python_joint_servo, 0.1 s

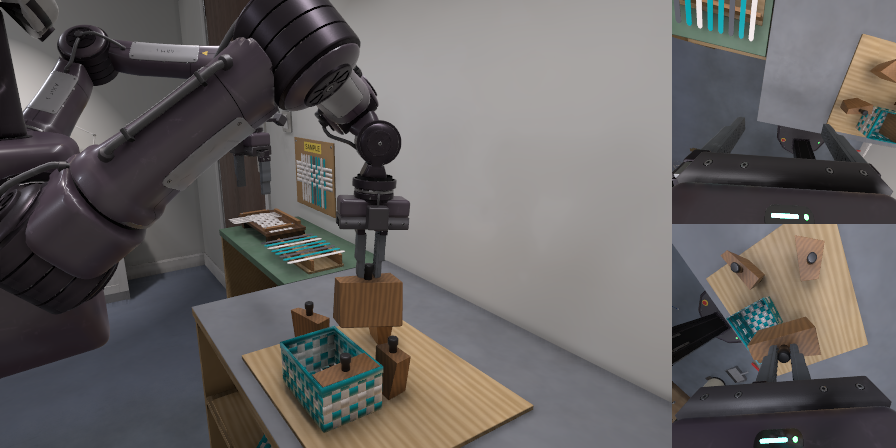R joints 133 26 -130 90 -75 41 -96, 513 -184 224, -9 1 -100, 87 -49 -8, 17. L joints 145 26 -138 87 -78 48 134, 523 232 304, 0 0 -100, 0 -100 0, 110. Torso joints 672. Base. Camera 41 -721 508, 58 77 -28, 79 -61 -2
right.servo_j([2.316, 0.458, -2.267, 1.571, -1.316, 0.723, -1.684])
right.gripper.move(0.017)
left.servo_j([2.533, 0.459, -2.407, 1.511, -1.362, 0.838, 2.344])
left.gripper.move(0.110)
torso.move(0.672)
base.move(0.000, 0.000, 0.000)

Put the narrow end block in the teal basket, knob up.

right.servo_j([2.323, 0.468, -2.189, 1.712, -1.294, 0.718, -1.629])
right.gripper.move(0.000)
